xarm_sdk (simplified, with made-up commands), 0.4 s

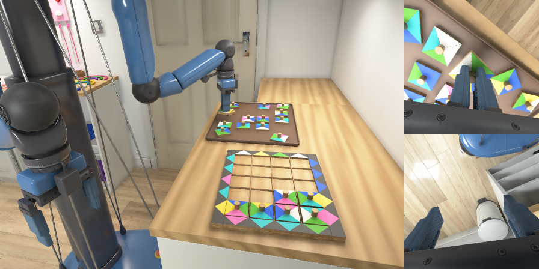R 258 -239 84, 0 0 -100, 0 100 0, 94. L 258 467 61, 0 1 -100, -65 76 1, 12. Base. Camera 672 -436 430, -46 77 -44, 87 48 -5
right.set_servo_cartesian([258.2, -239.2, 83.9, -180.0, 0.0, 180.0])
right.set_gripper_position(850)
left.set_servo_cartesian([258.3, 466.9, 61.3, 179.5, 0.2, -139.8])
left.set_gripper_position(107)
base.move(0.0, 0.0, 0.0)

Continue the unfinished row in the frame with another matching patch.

right.set_servo_cartesian([258.4, -239.3, 83.9, -180.0, 0.0, 180.0])
left.set_servo_cartesian([310.0, 391.4, 65.9, 179.6, 0.1, -154.3])
left.set_gripper_position(61)
base.move(0.1, -0.1, 0.0)
